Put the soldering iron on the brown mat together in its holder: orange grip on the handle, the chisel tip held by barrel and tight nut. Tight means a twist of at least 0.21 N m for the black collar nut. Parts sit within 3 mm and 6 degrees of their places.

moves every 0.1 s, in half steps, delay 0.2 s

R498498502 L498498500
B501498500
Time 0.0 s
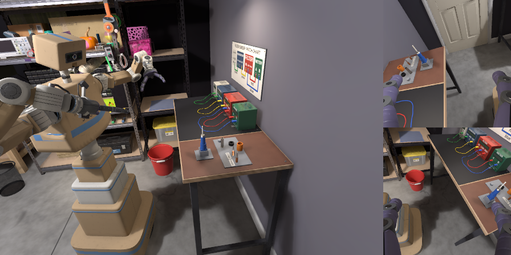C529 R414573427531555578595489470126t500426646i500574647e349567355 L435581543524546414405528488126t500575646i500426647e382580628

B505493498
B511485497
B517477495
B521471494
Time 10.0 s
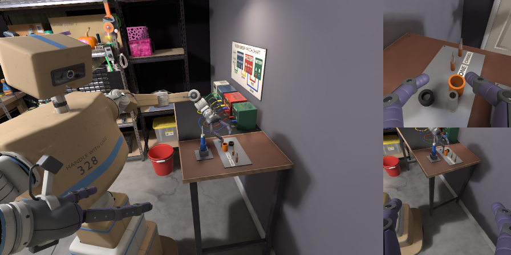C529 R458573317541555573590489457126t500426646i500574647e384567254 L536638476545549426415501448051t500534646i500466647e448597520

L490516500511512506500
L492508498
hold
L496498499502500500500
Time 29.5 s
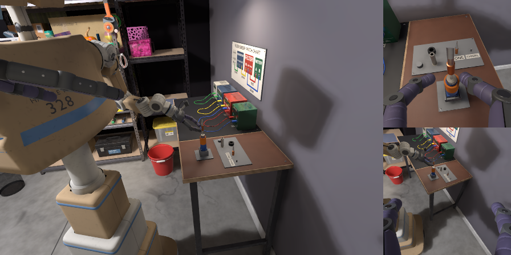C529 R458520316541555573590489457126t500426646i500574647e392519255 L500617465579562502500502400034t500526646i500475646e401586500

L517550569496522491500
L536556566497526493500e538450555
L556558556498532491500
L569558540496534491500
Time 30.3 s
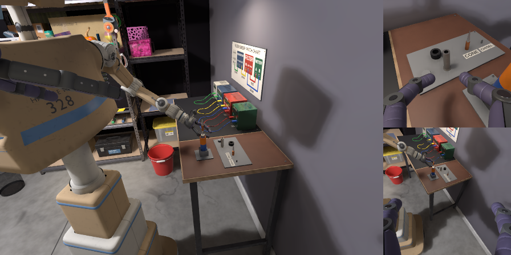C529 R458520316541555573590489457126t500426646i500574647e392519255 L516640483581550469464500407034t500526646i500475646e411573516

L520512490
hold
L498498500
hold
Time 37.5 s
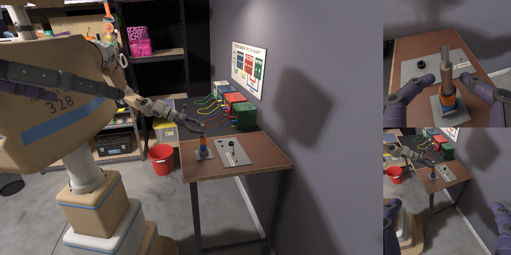C529 R458520316541555573590489457126t500426646i500574647e392519255 L504619463586549486484500401037t500528646i500474646e399580508

L476510538501512506500
L491516553501510506500
L510522563501508506500
L533528568502504509500
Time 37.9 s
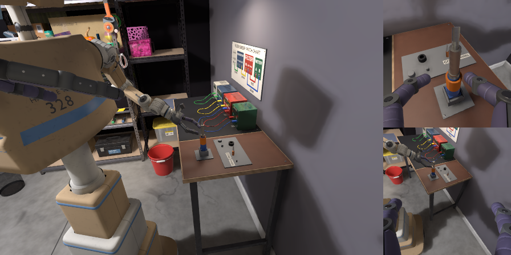C529 R458520316541555573590489457126t500426646i500574647e392519255 L499622468583552480477500403047t500532646i500468646e398572517

L552534565502498511500
L569540551502494509500
L580544536502490509500
L584548517502486509500
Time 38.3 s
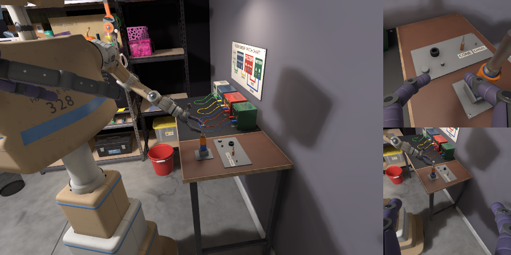C529 R458520316541555573590489457126t500426646i500574647e392519255 L508629482579557480476499403048t500532646i500468646e404566522

L584548500503484507500
L580548485503484505500
L574546478501486504500
L560538477501490504500
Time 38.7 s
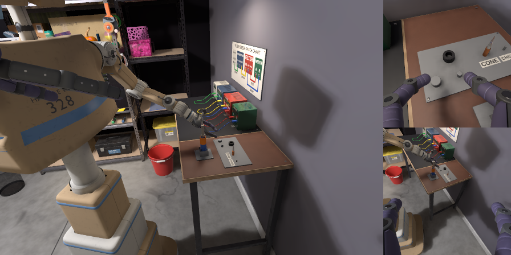C529 R458520316541555573590489457126t500426646i500574647e392519255 L526640485578561488485499401048t500532646i500468646e419576512

L540526484
L518512493
L504502499
hold
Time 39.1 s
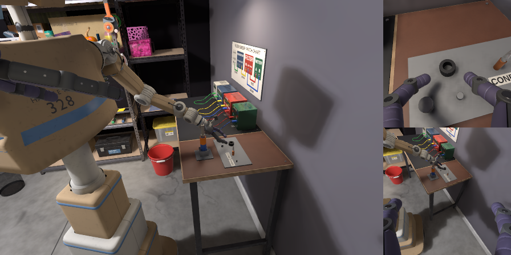C529 R458520316541555573590489457126t500426646i500574647e392519255 L538648481577563493491500400048t500532646i500468646e432581498

hold
L508508500500498500500
L521516498
L525518497
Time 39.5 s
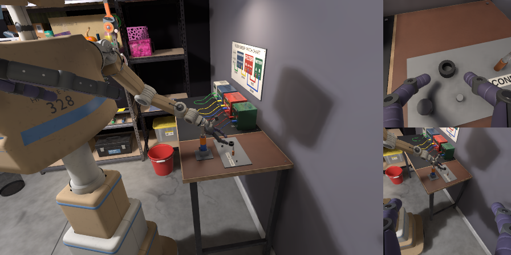C529 R458520316541555573590489457126t500426646i500574647e392519255 L538648481577563493491500400048t500532646i500468646e433581497

L523516498500500498500t500496500i500504500
L516512499t500497500
L512508500t500496500
Lt500496499i500506499
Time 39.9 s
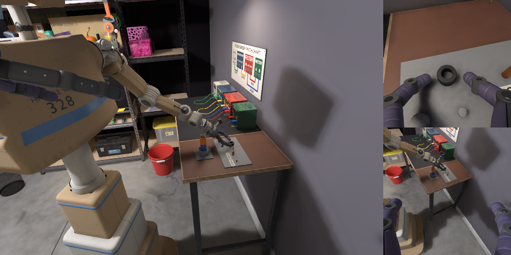C529 R458520316541555573590489457126t500426646i500574647e392519255 L543652481577563493492500400046t500532646i500469646e439581491

Lt500499500i500500501
Lt500495499i500507499
Lt500501501i500499501
hold
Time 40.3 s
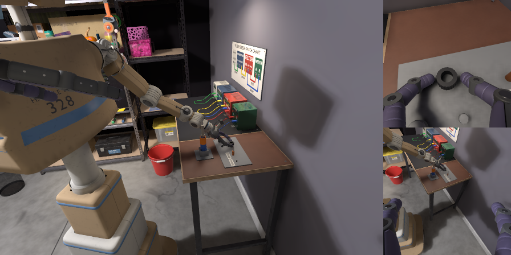C529 R458520316541555573590489457126t500426646i500574647e392519255 L545654481578563493492500400037t500527646i500473646e442580489

hold
Lt500495500i500505500
hold
Lt500494500
Lt500495500i500505500
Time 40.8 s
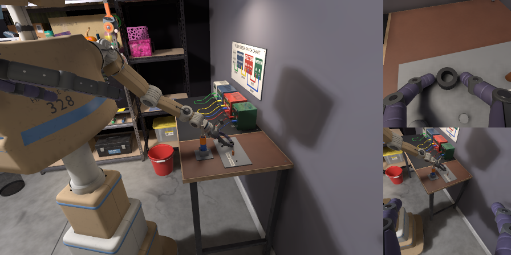C529 R458520316541555573590489457126t500426646i500574647e392519255 L545654481578563494492500400036t500527646i500474647e442580489

Lt500498499i500504499
Lt500493497i500511496
Lt500489495i500518493
Lt500487495i500519492
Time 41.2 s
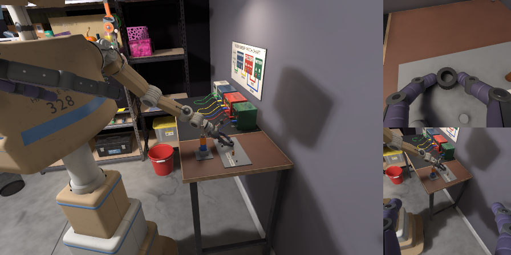C529 R458520316541555573590489457126t500426646i500574647e392519255 L545654481578563494492500400027t500522646i500478647e442580489

Li500519493
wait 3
R498496502
R498488502e506492501 L498488500e502494492
R497474504e504476501 L498472500e498484481
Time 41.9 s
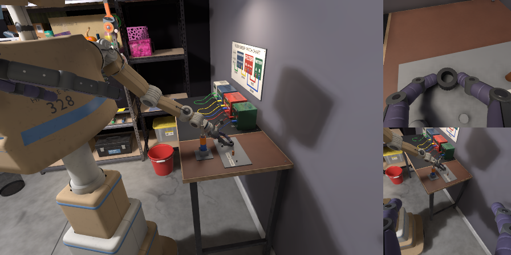C529 R458520316541555573590489457126t500426646i500574647e392519255 L545654481578563494492500400024t500521645i500480646e442580489

R495458503e504460501 L498456500e495474475
R496446501e508452502 L496446501e493470476
R498444502e510450502 L496444501e492468480
R498450502e506452501 L498450502e498464479
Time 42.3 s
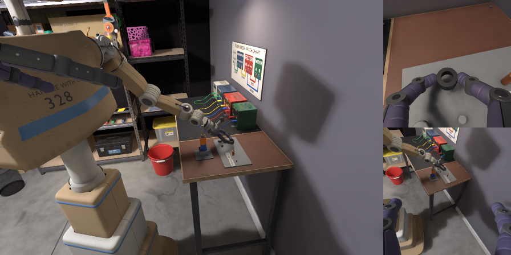C529 R458514316541555573590489457126t500426646i500574647e392514255 L545648481578563493492500400024t500521645i500480646e441577486

R498454502e504456501 L498454502e502462478
R498458502e504460501 L498456502e504460478
R497466504e500464500 L498464500e511456478
R497478504e498476500 L498478500e515468476
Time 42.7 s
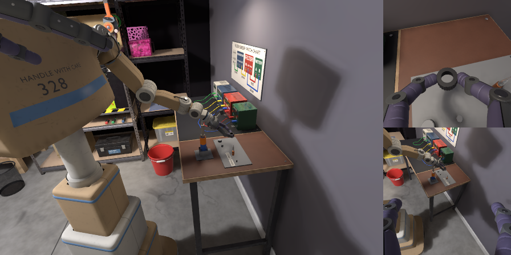C529 R458504316541555573590489457126t500426646i500574647e393504256 L545638481578563493492500400024t500521645i500480646e439570482

Le509488484
hold
hold
hold
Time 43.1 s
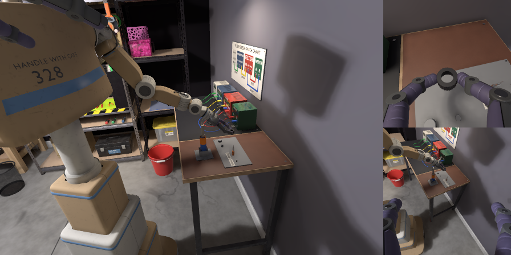C529 R458499316541555573590489457126t500426646i500574647e392498255 L545634480578563493492500400024t500521645i500480646e440564478

L484474499500502500500
L466448495498504498500
L449428488499502496500
L443414480499498494500
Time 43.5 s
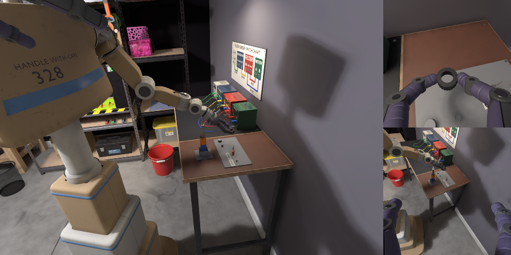C529 R458499316541555573590489457126t500426646i500574647e392499255 L544632480577563493491500400024t500521645i500480646e438566478

L436408473497494493500
L435412469498492491500
L431420466500492492500e420514482
R498498502 L422430462498494491500
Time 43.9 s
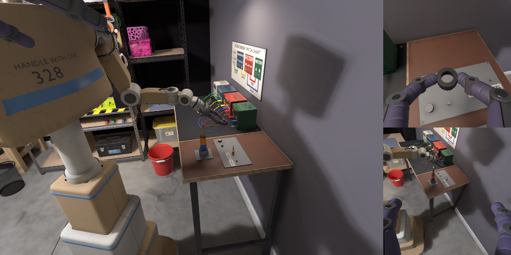C529 R458499316541555573590489457126t500426646i500574647e392499255 L533615476580560493492499400024t500521645i500480646e419573477

L412446460498498491500
L414462462499502494500
L427482467499506496500
L445502477499508496500
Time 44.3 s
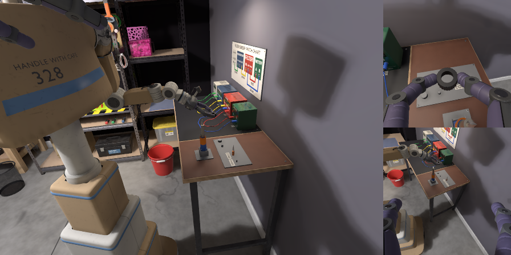C529 R458499316541555573590489457126t500426646i500574647e392499255 L517601468583556496496499400024t500521645i500480646e400575473

L469518490
L488526498
L496530501
L498532502
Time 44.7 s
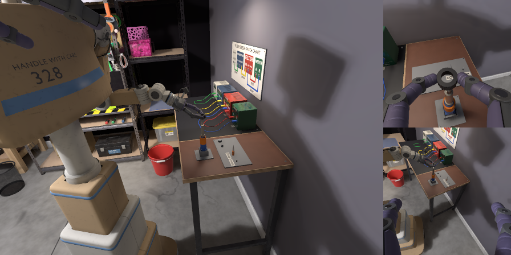C529 R458499316541555573590489457126t500426646i500574647e392499256 L505600463584553493492499400024t500521645i500480646e388573471

L498534502
L497528504
L497516504
hold
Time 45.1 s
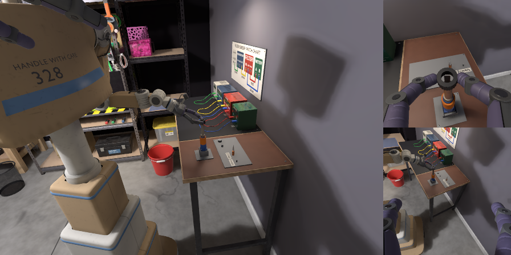C529 R458499316541555573590489457126t500426646i500574647e392499256 L505608462584553493492499400024t500521645i500480646e388573470

L500500502
hold
hold
L496502501
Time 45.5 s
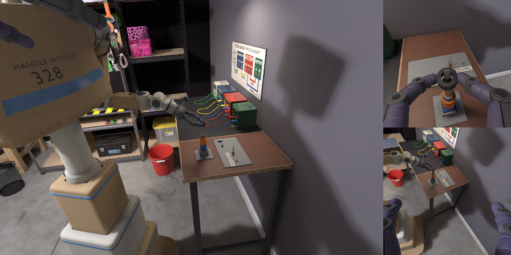C529 R458499316541555573590489457126t500426646i500574647e392499256 L505610463584553493492499400024t500521645i500480646e388573470

L496504501
L495504503
L497502504
L500500502
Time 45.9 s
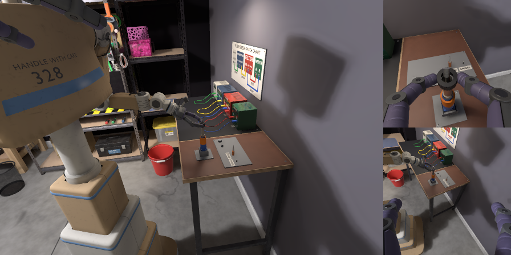C529 R458499316541555573590489457126t500426646i500574647e392499256 L505611462584553493492499400024t500521645i500480646e388573469

L502500502
L502500502
L502500502
hold
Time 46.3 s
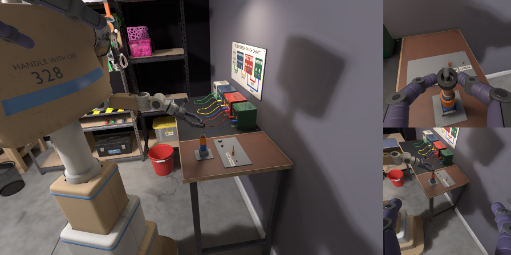C529 R458499316541555573590489457126t500426646i500574647e392499256 L505611462584553493492499400024t500521645i500480646e388573469

L500500502
L497502504
L497504504
hold
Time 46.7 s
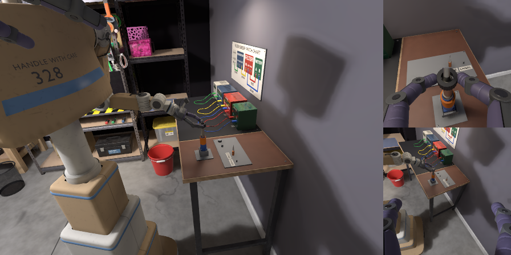C529 R458499316541555573590489457126t500426646i500574647e392499256 L505612462584553493492499400024t500521645i500480646e388573469

L498498502
hold
hold
L499504504499500504500
L499512504500500508500
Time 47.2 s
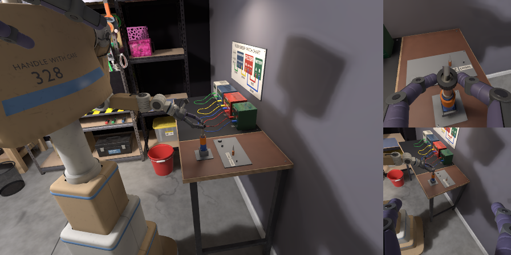C529 R458499316541555573590489457126t500426646i500574647e392499256 L505612462584553493492499400024t500521645i500480646e388573469

L500516502502500513500
L500516502502502513500
L500516502500502512500
L499516504500500510500
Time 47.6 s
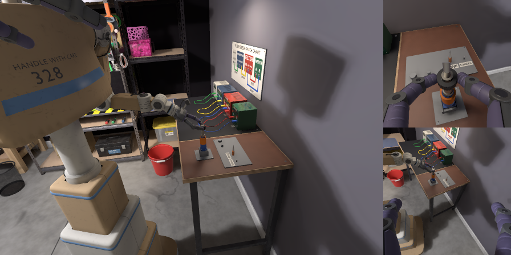C529 R458499316541555573590489457126t500426646i500574647e392499256 L505615462581558493492499400024t500521645i500480646e390573469

L499516504
L498520502
L498522502
L498522502
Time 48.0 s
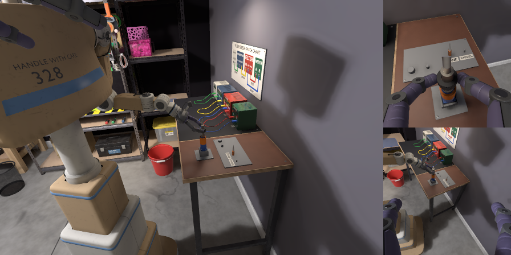C529 R458499316541555573590489457126t500426646i500574647e392499256 L505619463577563493492499400024t500521645i500480646e392574470

L498512502
L497506504t500490497i500514496
Lt500497499i500505499
Lt500501500i500499500
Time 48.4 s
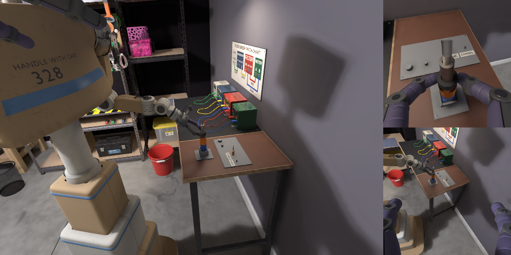C529 R458499316541555573590489457126t500426646i500574647e392499256 L505624462577563493492499400024t500521645i500480646e393574469

Lt500503500i500497500
L500500502t500505500i500495500
Lt500507500i500493500
Lt500505500
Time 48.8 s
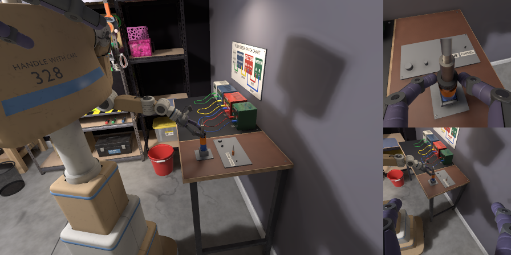C529 R458499316541555573590489457126t500426646i500574647e392499256 L505624462577563493492499400030t500524646i500478646e393574469

hold
hold
hold
L500496502501492506500
L500496502501484515500
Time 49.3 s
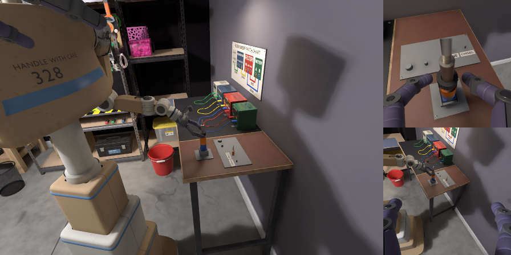C529 R458499316541555573590489457126t500426646i500574647e392499256 L505624462577563493492499400041t500529646i500471646e393574469

L500496498500478520500
L502494498499474524500e537504467
L502494498499472526500
L502494500499470526500
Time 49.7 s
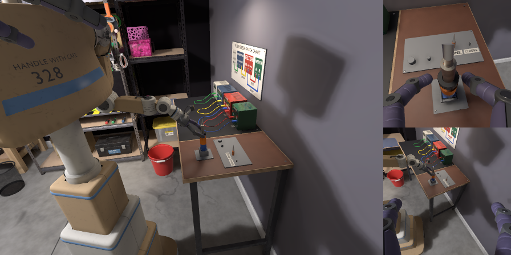C529 R458499316541555573590489457126t500426646i500574647e392499256 L505624462571570500502499400042t500529646i500471646e396575464

L500496500497470526500
L500496500495470527500
L502496500493470527500
L504496503491468527500
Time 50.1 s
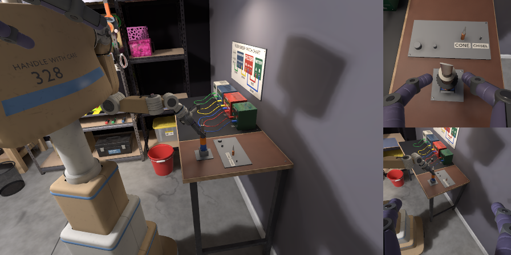C529 R458499316541555573590489457126t500426646i500574647e392499256 L505623462556582512523499403042t500529646i500471646e407575460

L503496505491468527500
L503496505489470524500
L503496505487470524500e574474517
L503496505487470524500
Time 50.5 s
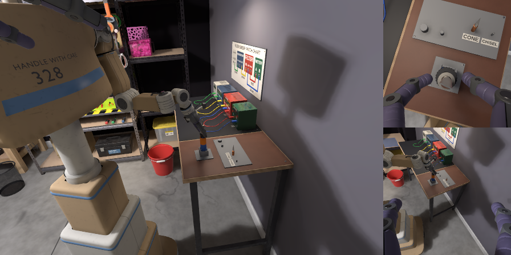C529 R458499316541555573590489457126t500426646i500574647e392499255 L505623462537592516543499410042t500529646i500471646e424573461

L501496506485470524500
L501496504484472521500t500496500i500504500
L501496504482472519500
L499496504482472517500t500496500i500504500
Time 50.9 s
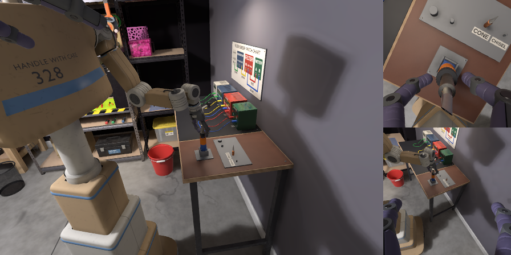C529 R458499316542555573590489457126t500426646i500574647e392499255 L506623462517598513562499422042t500529646i500471646e438567463

L499496504485476515500t500496500i500504500
L499496504487484512500t500496500i500504500
L497496504493492505500t500496500i500504500
Lt500496500i500504500
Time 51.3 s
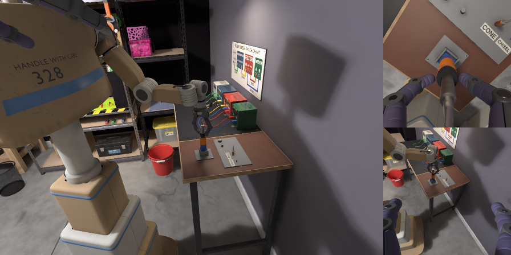C529 R458499316541555573590489457126t500426646i500574647e392499255 L506623462503600503577499436033t500525646i500475646e445563461

L497498504t500499500i500501500
Lt500494498i500509497
Lt500488495i500518493
Lt500484494i500523491
